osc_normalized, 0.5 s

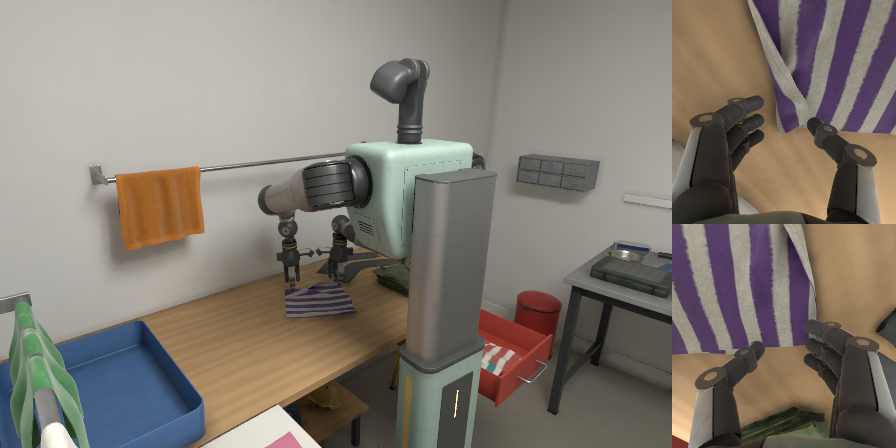R 552 -115 837, 5 3 -100, 94 -33 4, 46, tips 0 -32 145, 23 32 146, 0 32 146, -23 31 147. L 625 55 832, 0 -6 -100, -90 44 -3, 50, tips 0 37 145, 23 -31 147, 0 -31 147, -23 -31 147. Base. Camera -720 741 1550, 79 -53 -30, -55 -83 1

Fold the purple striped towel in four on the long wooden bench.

[0.033, 0.001, -0.037, 0.013, 0.013, 0.013, 0.27, 0.000, 0.000, 0.000, 0.000, 0.000, 0.000, 0.000, 0.000, 0.000, 0.000, 0.000, 0.000, 0.080, -0.022, -0.016, -0.010, -0.007, -0.005, 0.36, 0.000, -0.012, 0.000, 0.000, 0.003, 0.000, 0.000, 0.003, 0.000, 0.000, 0.004, 0.000, 0.000, 0.000, 0.000]
